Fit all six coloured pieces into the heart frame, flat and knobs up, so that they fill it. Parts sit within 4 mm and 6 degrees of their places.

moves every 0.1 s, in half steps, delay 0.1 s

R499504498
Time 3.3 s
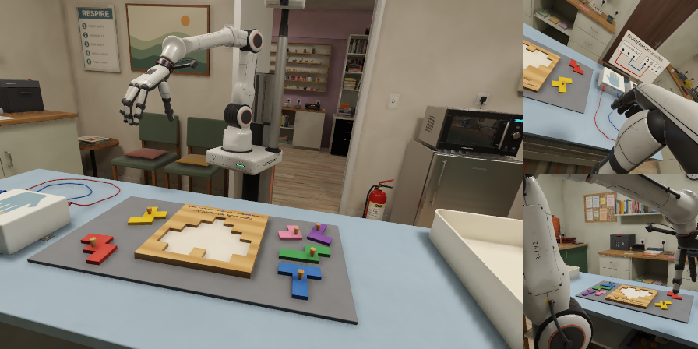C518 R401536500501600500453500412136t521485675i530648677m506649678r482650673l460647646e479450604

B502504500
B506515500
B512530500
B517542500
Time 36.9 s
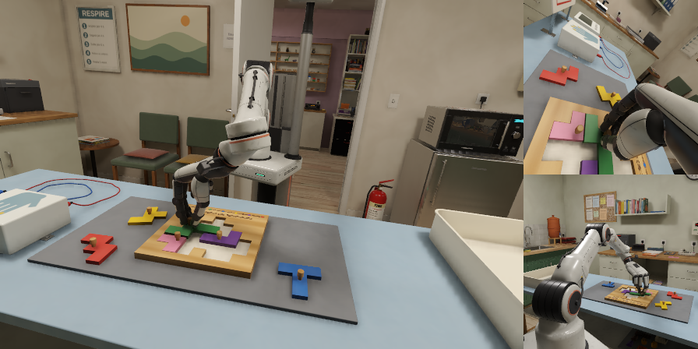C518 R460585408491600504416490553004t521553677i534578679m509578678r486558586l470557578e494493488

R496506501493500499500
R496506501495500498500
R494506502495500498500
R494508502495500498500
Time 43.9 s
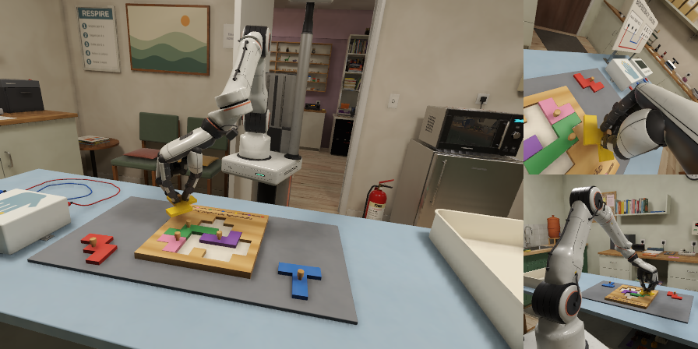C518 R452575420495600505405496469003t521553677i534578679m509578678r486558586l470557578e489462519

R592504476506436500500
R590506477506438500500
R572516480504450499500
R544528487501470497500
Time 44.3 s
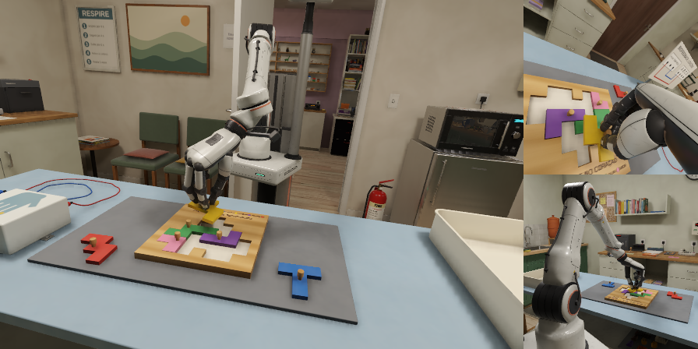C518 R471575416490599507429498429003t521553677i534578679m509578678r486558586l470557578e494459524

R521534494500488496500
R505530496
R499520496499500498500
hold
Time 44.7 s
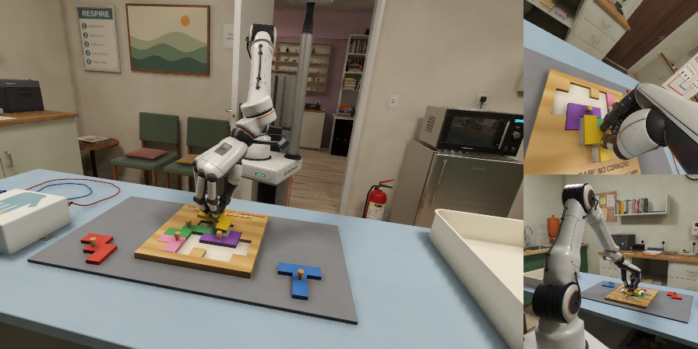C518 R476581415490599507436499423003t521553677i534578679m509578678r486558586l470557578e495460523

hold
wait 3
R496502500
hold
hold
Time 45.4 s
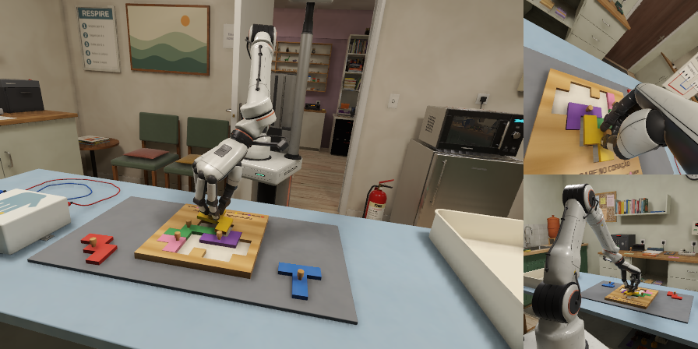C518 R476582415491599507436499423003t521553677i534578679m509578678r486558586l470557578e495460522

hold
R496506501494498496500
R496510501491496493500
R497512503
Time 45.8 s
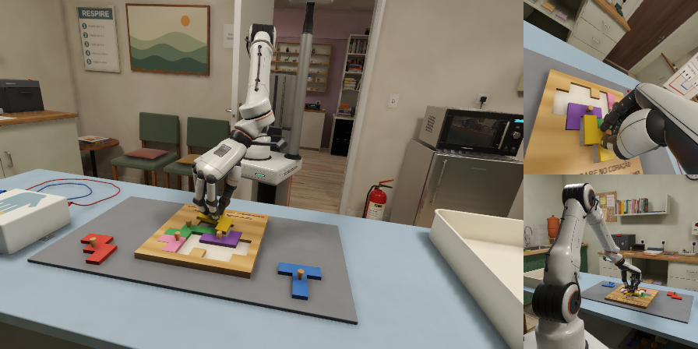C518 R476582415492600504437498423003t521553677i534578679m509578678r486558586l470557578e494460523

R500510500
R499510498
R497510497
R499508496
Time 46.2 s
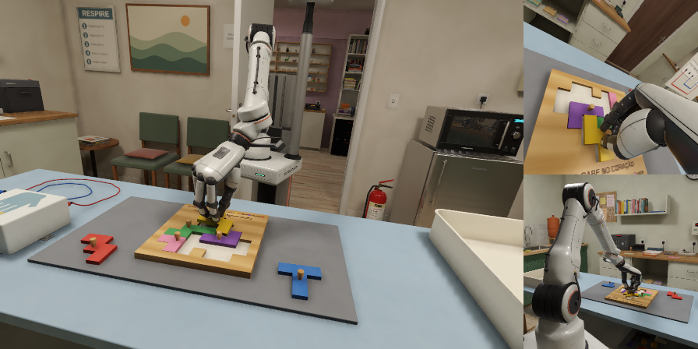C518 R476584415493600503437498422003t521553677i534578679m509578678r486558586l470557578e494459523

R500504496
R502504495
hold
R497506499497500497500
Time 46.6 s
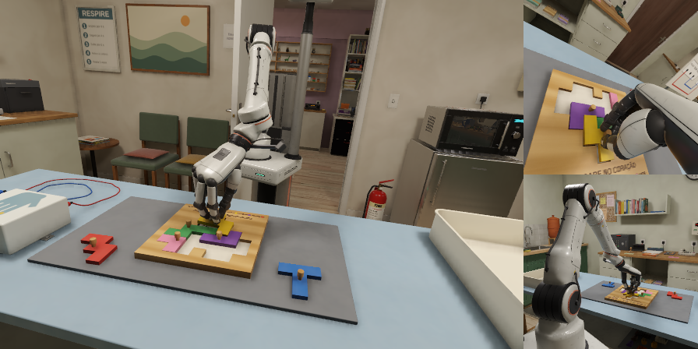C518 R477585414493600503437498422003t521553677i534578679m509578678r486558586l470557578e494460522

R494508502495500493500
R493510503494500491500
R492510501494500491500
R493510503495500493500
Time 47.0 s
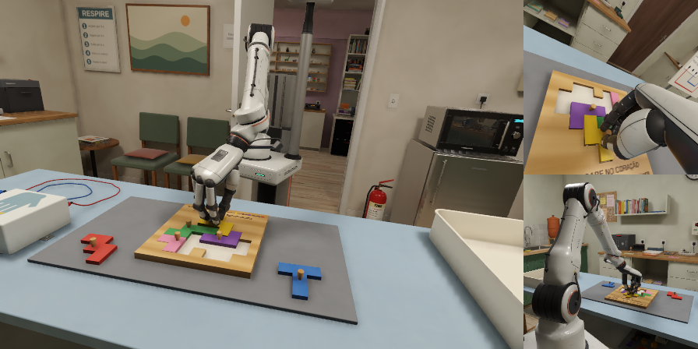C518 R476586415498600499437498422003t521553677i534578679m509578678r486558586l470557578e493459523

R494508502495500493500
R496508500496500495500
R496508500497500497500
R496506500
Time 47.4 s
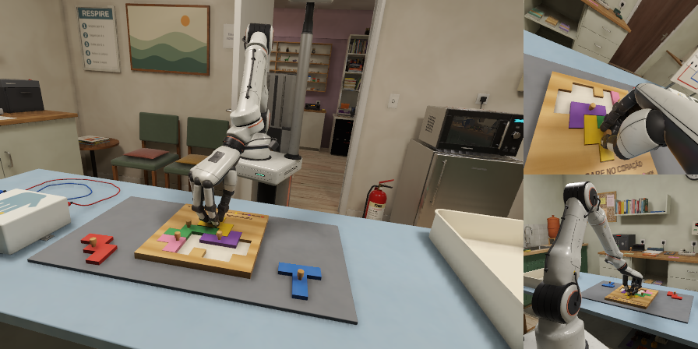C518 R476588415502600496437498422003t521553677i534578679m509578678r486558586l470557578e492459524

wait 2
Rt501504499i499496499
R497502499t500501500i500499500m500499500
Rt500499500i500501500m500501500
R497500499t500499500m500502500
Rt500498500i500502500m500503500
R497496499t500497500i500503500m500503500
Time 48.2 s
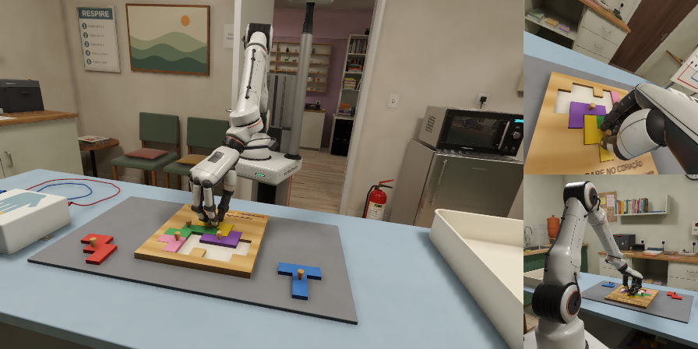C518 R476587415502600496437498422006t521552677i535579679m509579678r486558586l470557578e492459524

R497488499t500495500i500507500m500505500r500500501l500500501
R499478498t501494500i499508499m500507500r500500503l500500502
R505468491i499506499
R516464481r500500503l500500502
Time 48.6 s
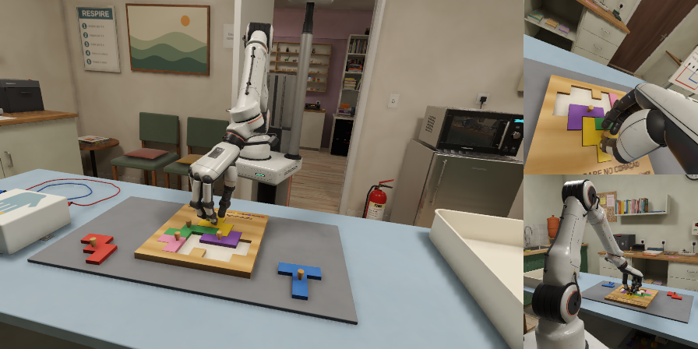C518 R476584415502600495437498422018t521546677i534586678m509585678r486558588l469557580e492458526

R542476459502500499500r500500503l500500502
R566490439l500500502
R580500427504500500500i500499500r499500503l500500502
R583502423
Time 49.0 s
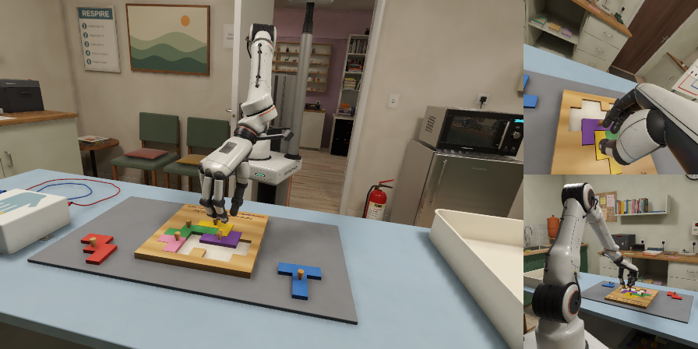C518 R489579403502600497437499423021t521545677i533588678m509587678r486558592l469557582e497461520

R582502424503498501500t500501500r500499502l501499501
R582502424l501499501
R579502427500498500500
R574502431500500500500l501499501
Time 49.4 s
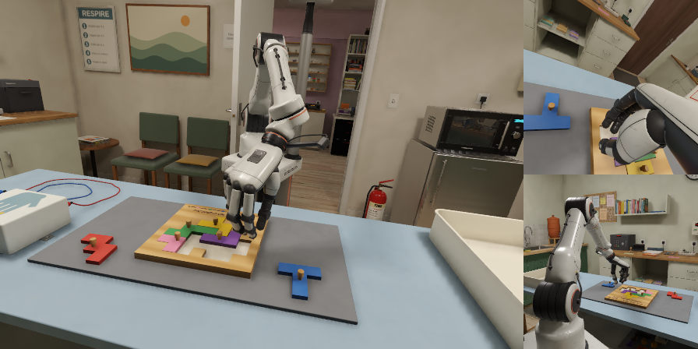C518 R505579390501600499437500422020t521546677i533587678m509587678r486557594l470556584e502468510

R567502436500500500500
R564502440500498500500
R556504447500498500500
R550504452
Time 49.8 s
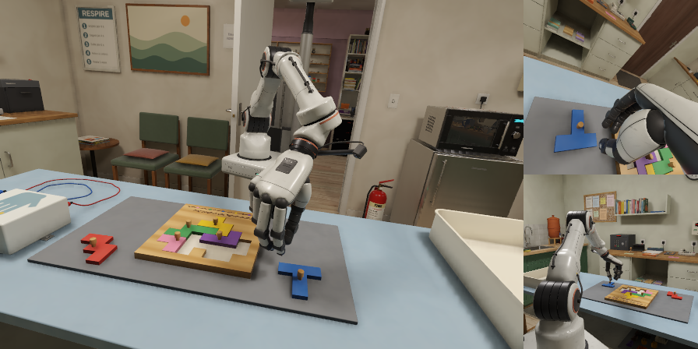C518 R522579375500600501438501422020t521546677i533587678m509587678r486557594l470555585e511483497

R538512461500500500500
R529518469
R516522481
R505518491
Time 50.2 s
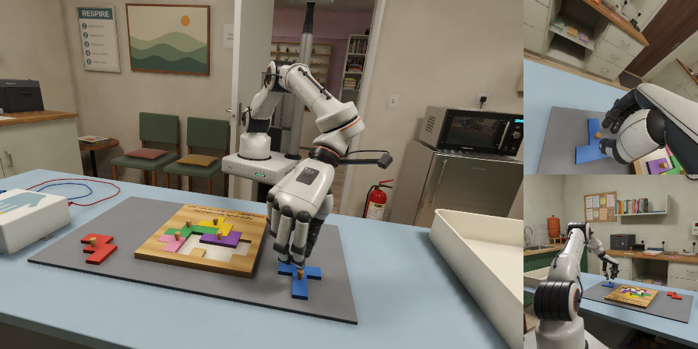C518 R529582369499600502438501422020t521546677i533587678m509587678r486557594l470555585e515493491

R499512496
hold
hold
hold
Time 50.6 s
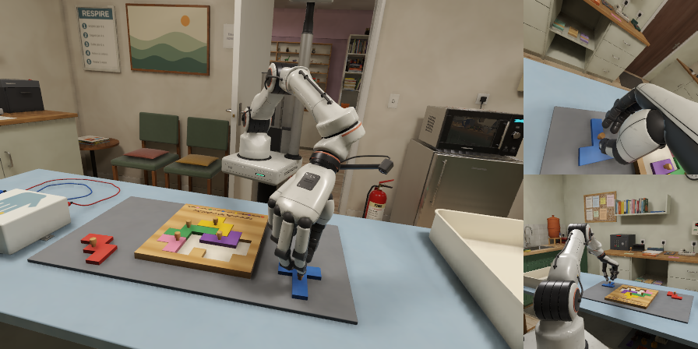C518 R529583369500600501438501422020t521546677i533587678m509587678r486557594l470555585e515493491

hold
R499512498
R499520498
R499528498
R497526497
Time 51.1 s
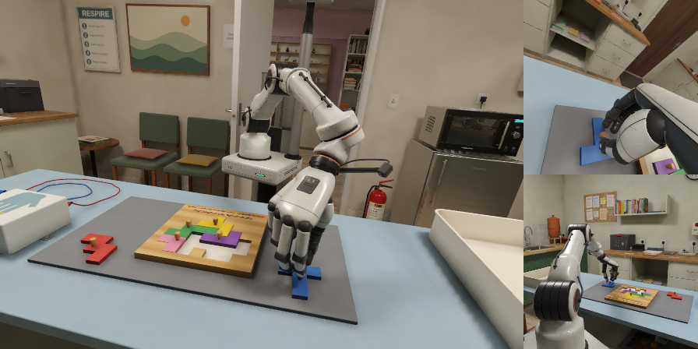C518 R529585369500600501438501422020t521546677i533587678m509587678r486557594l470555585e515494491

R497522499
R497516499
R499510498
hold
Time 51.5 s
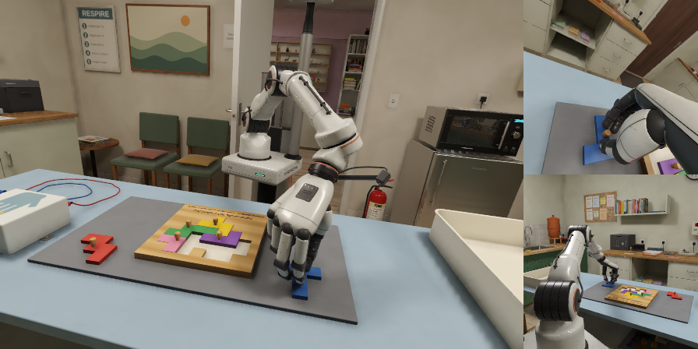C518 R529589369500600501438501422020t521546677i533587678m509587678r486557594l470555585e515495490

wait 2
Rt500506500i500495500m500495500
hold
Rt500506500i500495500m500495500
Rt500506500i500495500m500495500
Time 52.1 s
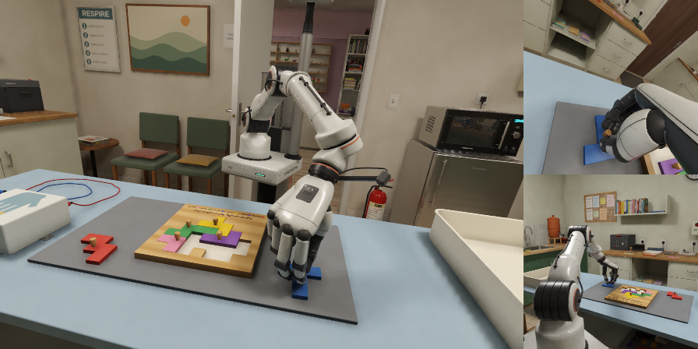C518 R529589369500600501438501422012t522550677i534583678m509584678r486557594l470555585e515495490

Rt500505500i500495500m500495500
Rt500501500i500499500m500495500
Rt500500499m500495500
Rt500505498i499497499m500500499
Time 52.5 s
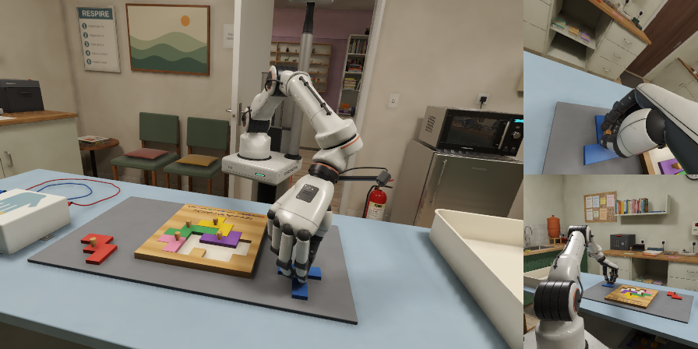C518 R529589369500600501438501422005t521553678i534580679m509578678r486557594l470555585e515495490

Rt500508498i499495499m500500499r500501497l500501498
Rr500500496l500500497
R497496499t501506499r500500496l501500496
R497484499r500500496l500501496
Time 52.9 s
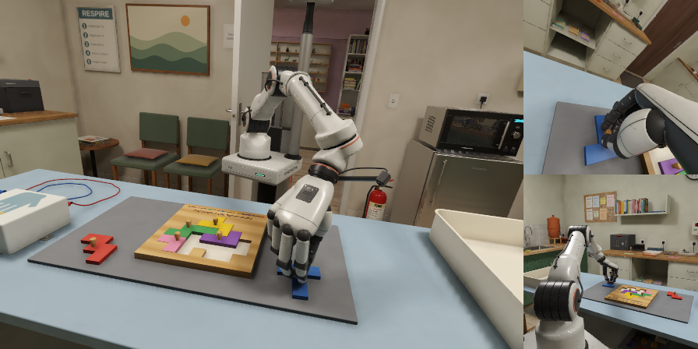C518 R529589369500600501438501422003t521555677i534580679m509578678r486557592l470556583e515495490

R496468500m500498499
R493454499r499501497l500501498
R482450503499490498500
R464458512499474498500
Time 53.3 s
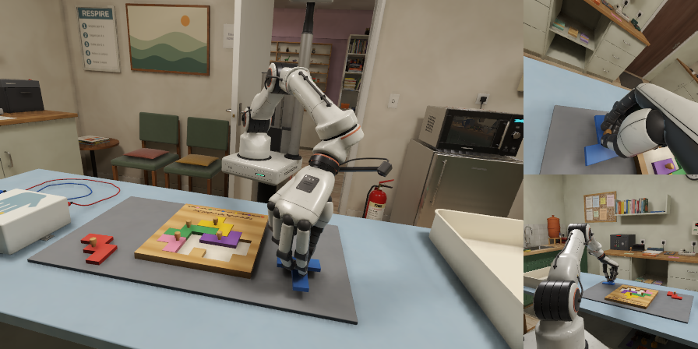C518 R529583369500600501438500422003t521555677i534580679m509578678r486557588l470557579e515492492

R444470521499460496500
R432482523498452494500
R430490524496452495500
R438498523496456495500
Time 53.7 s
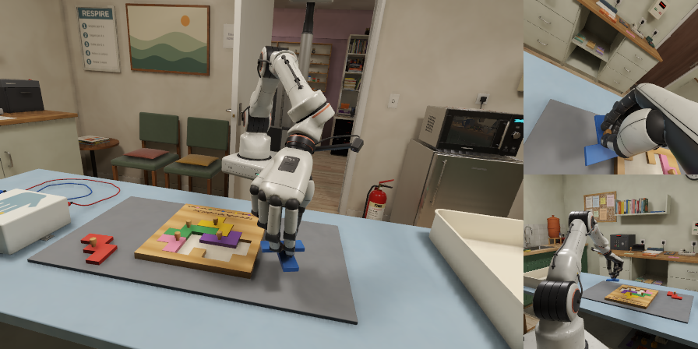C518 R519576373501600500461500408003t521555677i534580679m509578678r486558587l470557578e506479500

R447500519497462497500
R454502514497470497500
R461502511497474497500
R465502510499476496500
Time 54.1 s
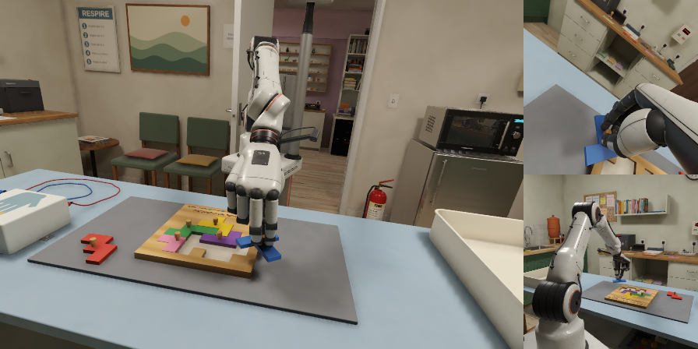C518 R508575377503600498489498401003t521555677i534580679m509578678r486558587l470557578e497472505

R465502510499478498500
R467504509499480498500
R467504509497480499500
R467502509497478497500
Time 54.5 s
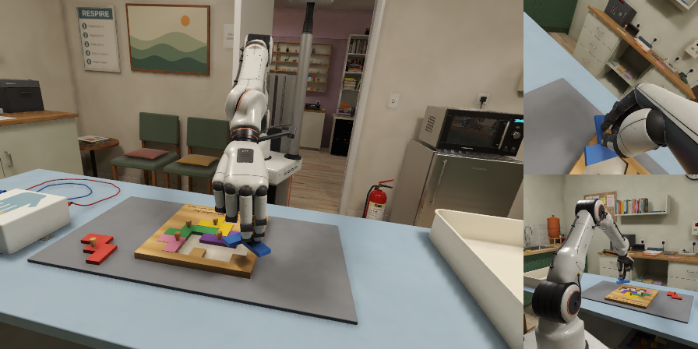C518 R500575380504600497508497400003t521555677i534580679m509578678r486558587l470557578e491470507

R465502510499476496500
R464502512499476498500
R460504514497472499500
R455502516497468497500
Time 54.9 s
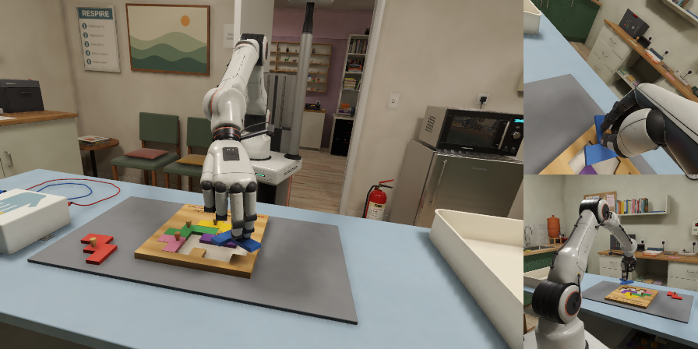C518 R494575382505600496523495403003t521555677i534580679m509578678r486558587l470557578e487470507

R448502516497464497500
R441502519495458498500
R435506522495454498500
R430508524495452498500
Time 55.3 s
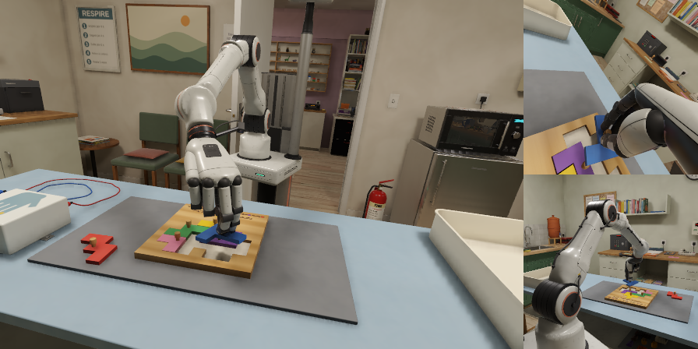C518 R484575386507600494549491413003t521555677i534580679m509578678r486558587l470557578e479472506

R437518521497460499500
R455530516499474498500
R475536508501486497500
R488532503502496499500
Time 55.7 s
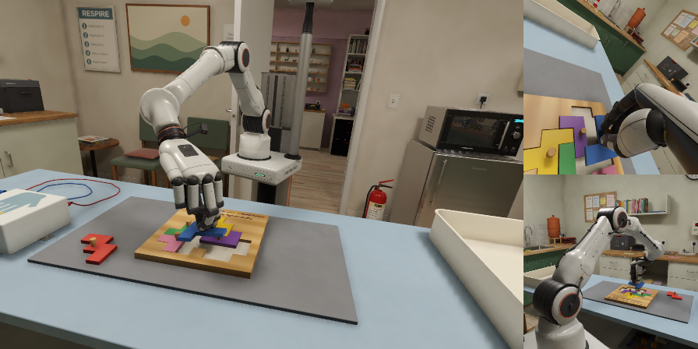C518 R472578391510599492572487432003t521555677i534580679m509578678r486558587l470557578e469480502

R496522500
hold
hold
hold
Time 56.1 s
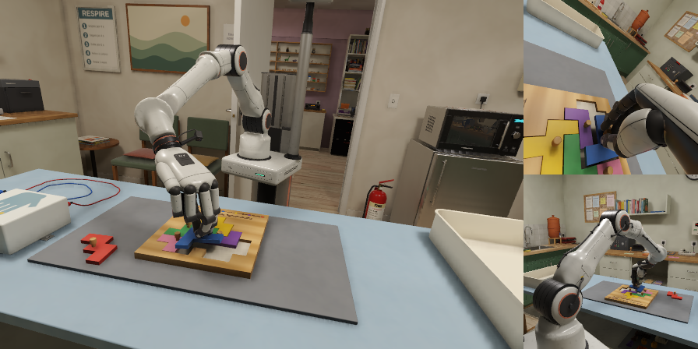C518 R471582391510599492573488432003t521555677i534580679m509578678r486558587l470557578e469481501

R499508498504502500500
R499512496509504501500
R499514496
R499512498
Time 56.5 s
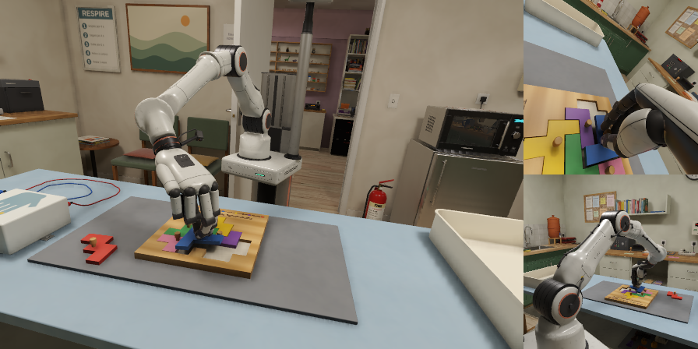C518 R471583391509600496572491431003t521555677i534580679m509578678r486558587l470557578e469482500

R497510499
R497508499
R496508500
R494506502
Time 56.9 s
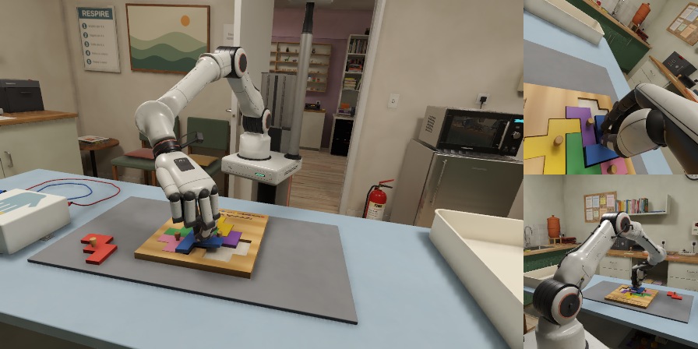C518 R471584391509600496572491431003t521555677i534580679m509578678r486558587l470557578e469483500

R494506502
R496504501
R499506498503500503500
R500508496505500507500
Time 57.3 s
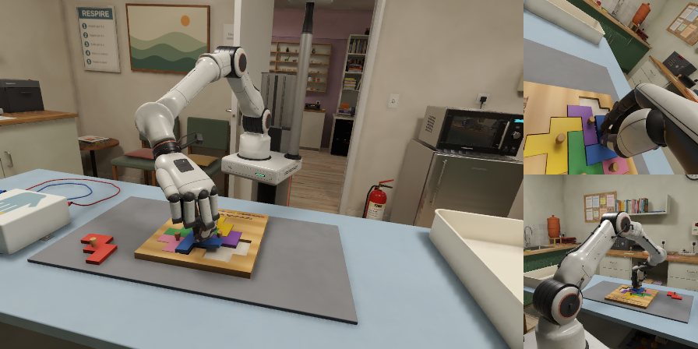C518 R471585392509600496571491431003t521555677i534580679m509578678r486558587l470557578e468482500

R501510493505500507500
R502508495505500507500
R502508495505500507500
R502510495505500507500t502505498i499495498m500499500r500501499
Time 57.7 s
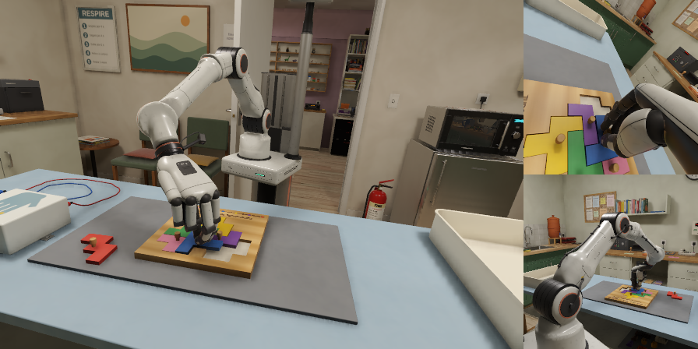C518 R471586392505600500572497430003t521555677i534580679m509578678r486558587l470557578e470483499

R500510496504500505500
R499508498503500503500
hold
hold
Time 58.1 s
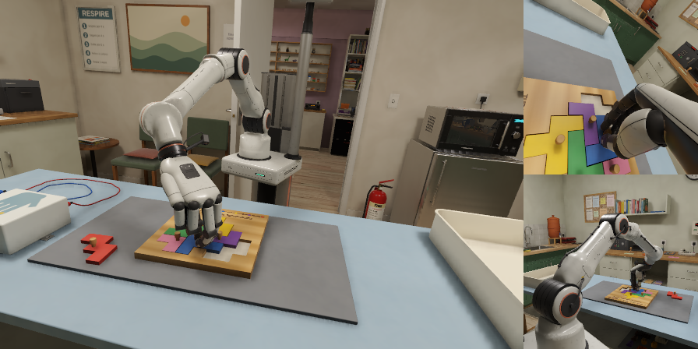C518 R471588391501600503572502430003t521555677i534580678m509578678r486558586l470557578e471484498

Rt501504499i499497499
Rt500501500i500499500
R497502499t500499500i500501500m500501500
R497500499t500499500i500501500m500502500
Rt500498500i500502500m500503500
R497498499t500497500i500502500m500503500
R497488499t500494500i500506500m500506500r500500501l500500501
